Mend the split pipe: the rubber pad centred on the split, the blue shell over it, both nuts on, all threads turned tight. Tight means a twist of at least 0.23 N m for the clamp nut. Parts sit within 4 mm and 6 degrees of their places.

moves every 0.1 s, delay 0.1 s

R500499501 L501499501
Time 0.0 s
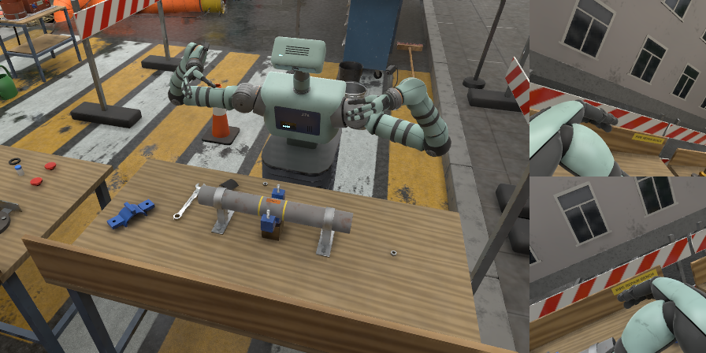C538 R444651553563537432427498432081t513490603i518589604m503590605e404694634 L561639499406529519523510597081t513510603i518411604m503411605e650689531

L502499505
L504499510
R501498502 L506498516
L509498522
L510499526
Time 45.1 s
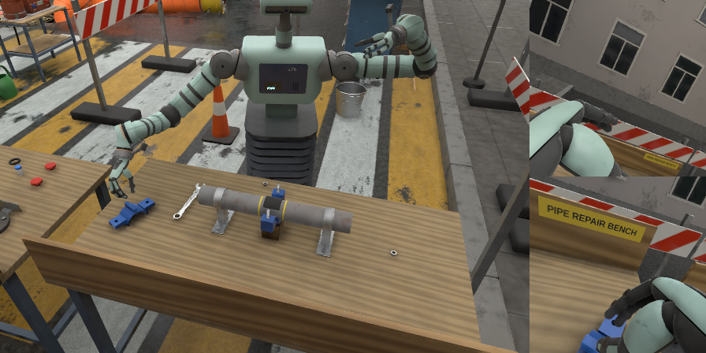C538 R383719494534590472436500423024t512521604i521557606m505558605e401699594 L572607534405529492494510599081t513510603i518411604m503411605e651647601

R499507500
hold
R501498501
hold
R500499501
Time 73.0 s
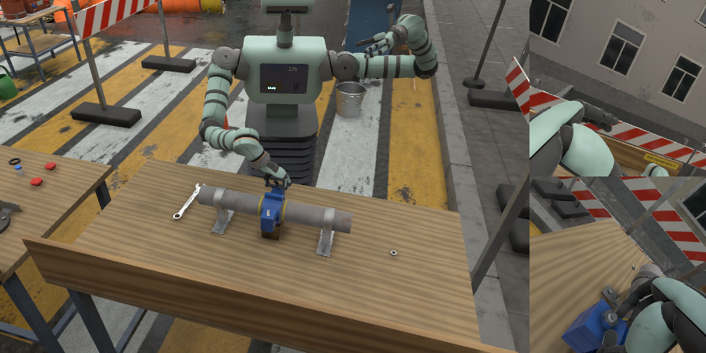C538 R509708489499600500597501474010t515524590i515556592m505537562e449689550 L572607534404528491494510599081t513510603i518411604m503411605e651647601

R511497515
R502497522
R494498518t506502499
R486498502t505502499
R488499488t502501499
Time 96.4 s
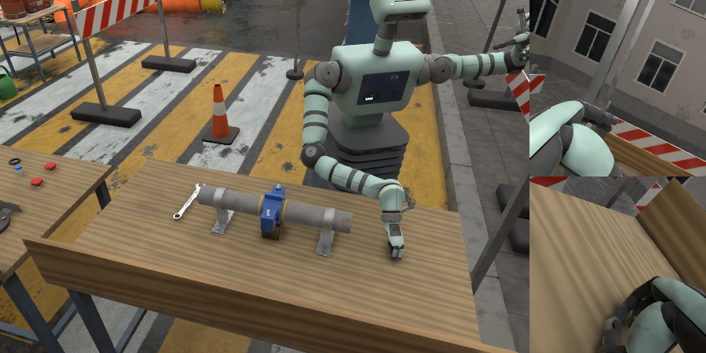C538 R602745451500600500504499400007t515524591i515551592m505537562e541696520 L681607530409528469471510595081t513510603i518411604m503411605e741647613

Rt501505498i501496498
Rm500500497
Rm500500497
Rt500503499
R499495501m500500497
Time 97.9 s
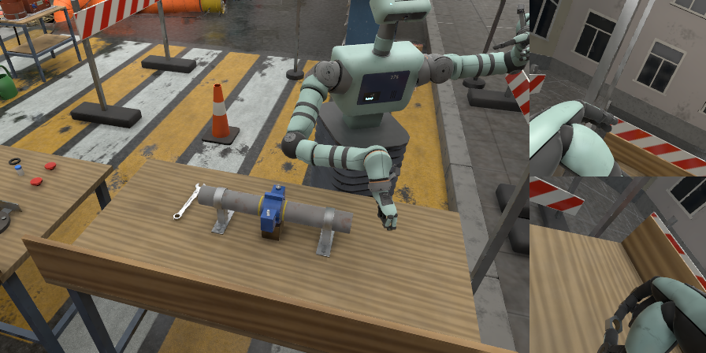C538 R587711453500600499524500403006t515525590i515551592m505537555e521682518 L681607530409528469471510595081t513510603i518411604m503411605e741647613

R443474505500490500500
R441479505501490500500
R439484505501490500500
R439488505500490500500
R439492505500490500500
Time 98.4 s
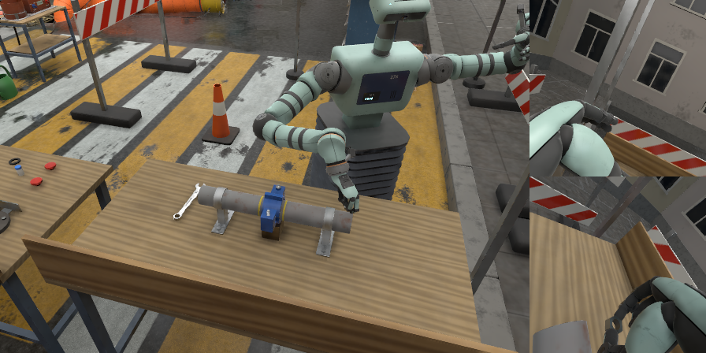C538 R556698455500600500543500410006t515525590i515551592m505537555e497671530 L680607530409528469471510595081t513510603i518411604m503411605e741647613

R438495505500489500500e478492525
R438498505500489501500e483496523
R441501505500490501500e488498518
R444504505500491501500e492500513
R450507505500491501500
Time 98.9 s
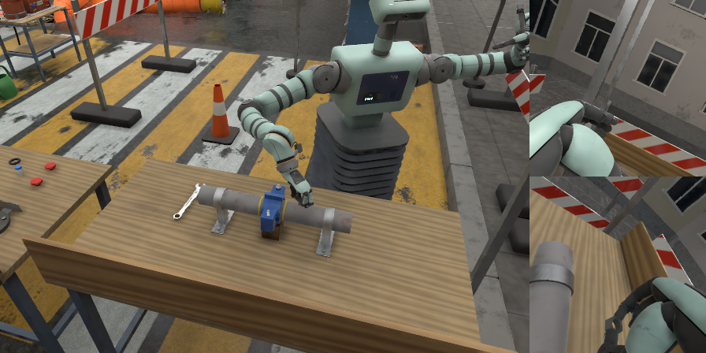C538 R523697457500600499560499420006t515525590i515551592m505537555e486667543 L680607530409529469471510595081t513510603i518411604m503411605e741647613

R458509505500492501500
R470510504501495501500
R481510502501497501500
R491507501500498501500
R497502501
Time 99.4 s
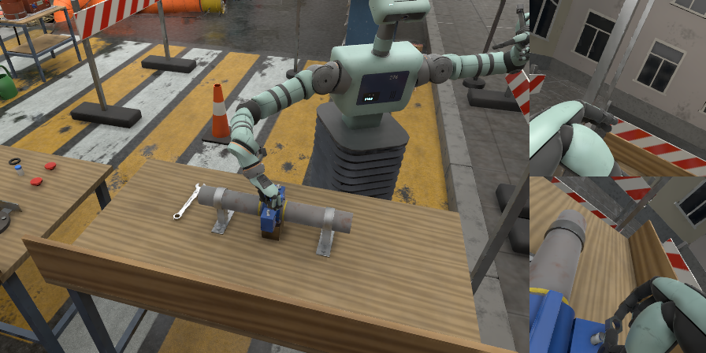C538 R502702459500600500570500428006t515525590i515551592m505537555e485669546 L680607530409529469471510595081t513510603i518411604m503411605e741647613

R500499502
hold
hold
hold
hold
R502498500
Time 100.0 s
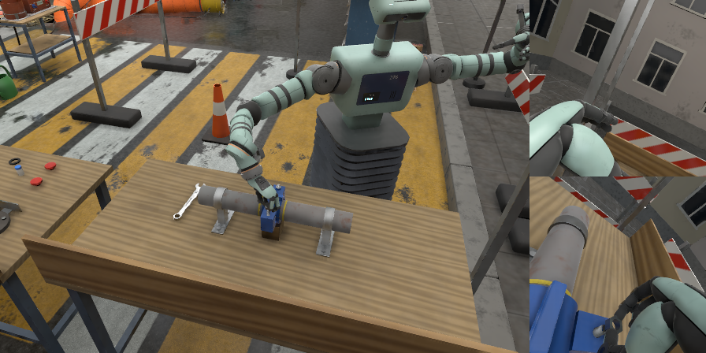C538 R501703459500600500570500429006t515525590i515551592m505537555e485669546 L680607530409529469471510595081t513510603i518411604m503411605e741647613

hold
hold
Rt501503499i500496499m500501499
hold
hold
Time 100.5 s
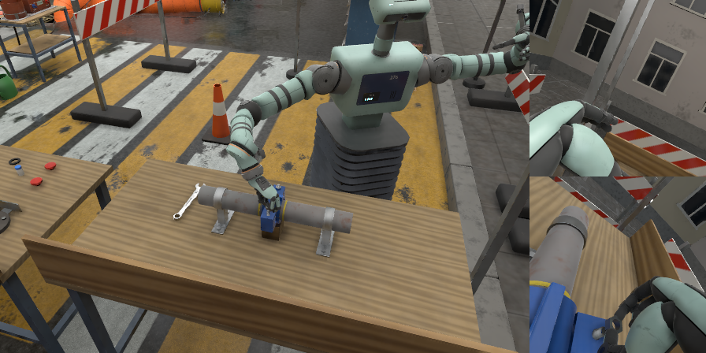C538 R502703459500600500570500429006t515525590i515551592m505537555e485669546 L680607530409529469471510595081t513510603i518411604m503411605e741647613

R500500502
R500501502
R500501501
R499501501
R499501502
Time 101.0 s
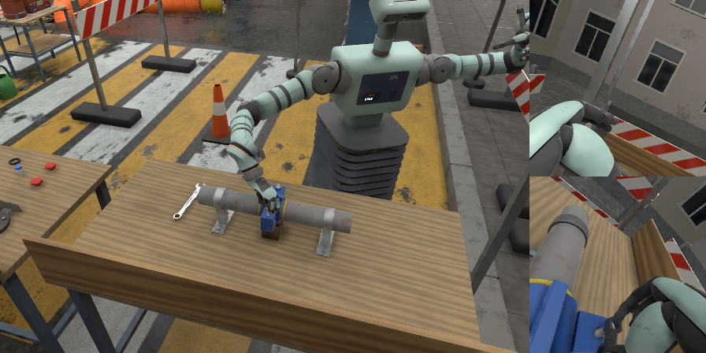C538 R502704459500600500570500429007t516525590i515551592m505538554e485670546 L680607530409529469471510595081t513510603i518411604m503411605e741647613

R500501502
R501502501
R500503501
R500504501
R500504501
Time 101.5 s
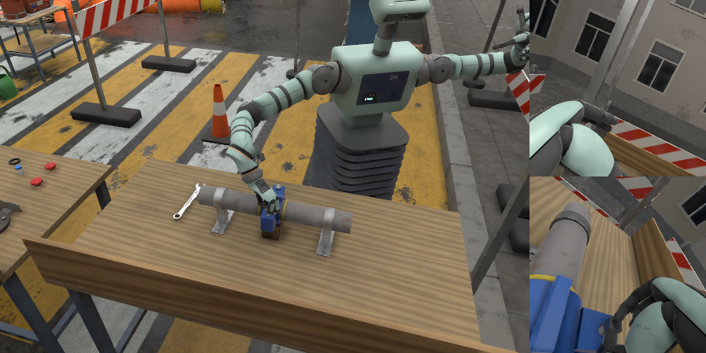C538 R501706459500600500570500429007t516525590i515551592m505538554e485671546 L680607530409529469471510595081t513510603i518411604m503411605e741647613

R500503501
R500503502
hold
R500499501
hold
hold
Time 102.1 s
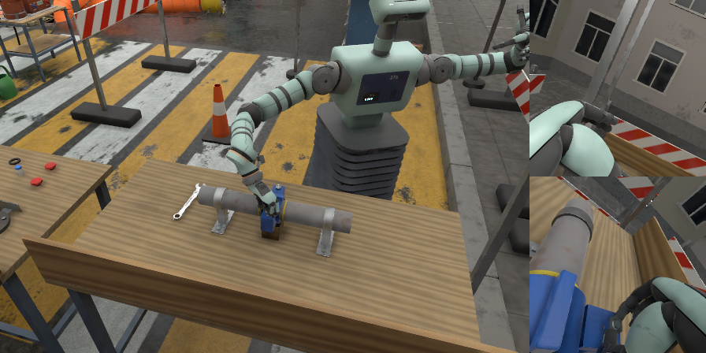C538 R501708459500600500570500429007t516525590i515551592m505538554e485672546 L680607530409529469471510595081t513510603i518411604m503411605e741647613

Rt500502499i500498499
Rt500499500i500499500
Ri500501500
Rt500498500i500502500
Rt500497500i500503500
hold
Ri499503500m500500501
Rt499501500m500499504
R498498504t499502500i500501499m500500505
R494498509m500500505
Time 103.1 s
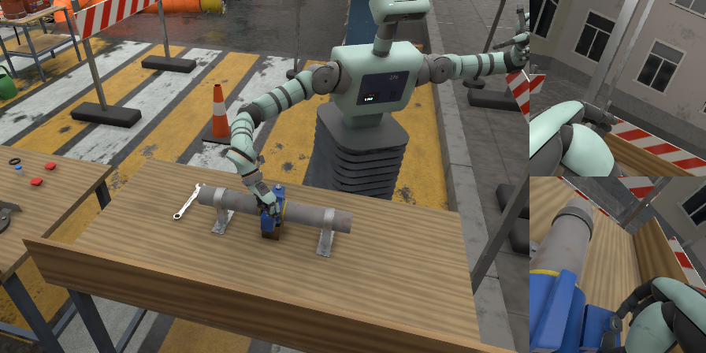C538 R501708459500600500570500429012t516522590i514555592m505538555e485672546 L680607530409529469471510595081t513510603i518411604m503411605e741647613

R492498504m500499504
R494499491m500499503
R502499487i501496499
R514499494i500497499
R516498506i500499500
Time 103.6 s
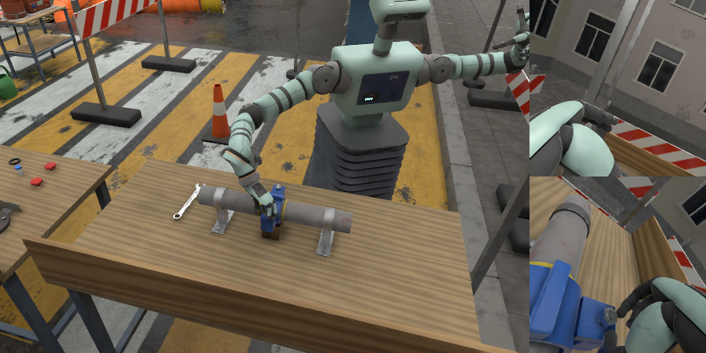C538 R500708457500600500570500429010t515523590i515556592m505536562e486672544 L680607530409529469471510595081t513510603i518411604m503411605e741647613

R511498517
R502498517
R490497509
R485498496
R488500485
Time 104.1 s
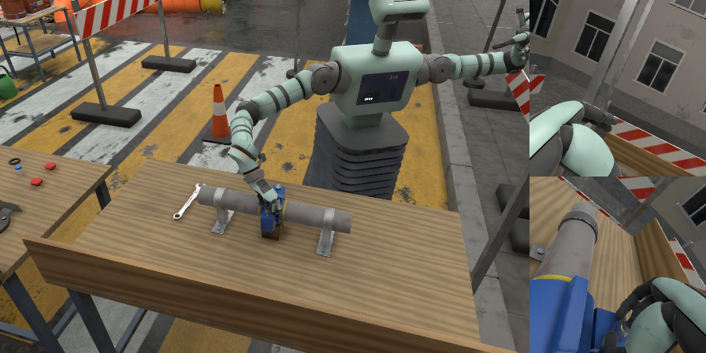C538 R502708462500600500570500429011t514523590i515557592m505536562e483671549 L680607530409529469471510595081t513510603i518411604m503411605e741647613

R499500485
R512499494
R516498506
R512497517
R503497518
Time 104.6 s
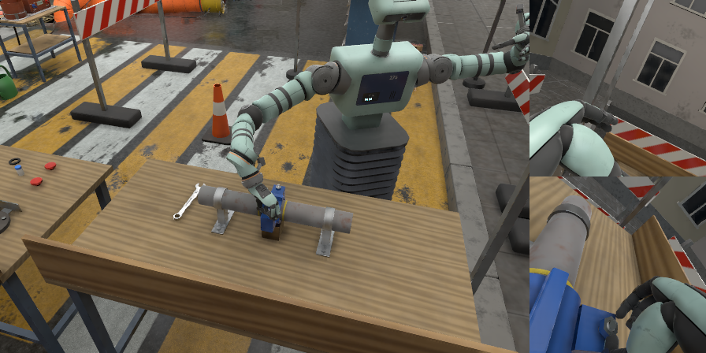C538 R502709458499600500570500429011t511522591i515555592m505536562e486672545 L679607529409529469471510595081t513510603i518411604m503411605e741647613

R490498509t503502499
R485498496t501501500
R488500484
R498500484
R512499494
